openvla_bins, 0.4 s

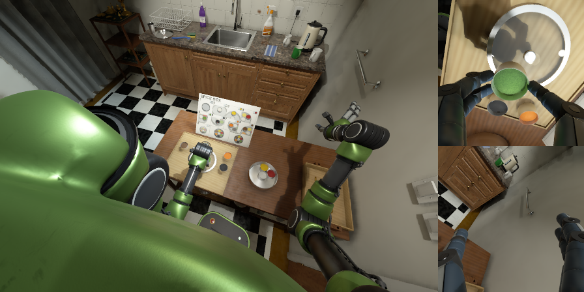R 505 -126 634, 49 -55 67, 51 -44 -74, 126, tips 0 -75 146, 12 74 147, -12 74 147. L -79 81 908, -2 51 86, 3 -86 51, 48, tips 0 33 145, 12 -33 146, -12 -33 146. Base. Camera 1729, 0 -52 -86

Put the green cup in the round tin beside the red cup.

128 128 128 128 128 128 255 128 128 128 128 128 128 128 128 128 216 151 114 127 157 178 69 128 128 128 128 128 128 128 128 128 128 128 128
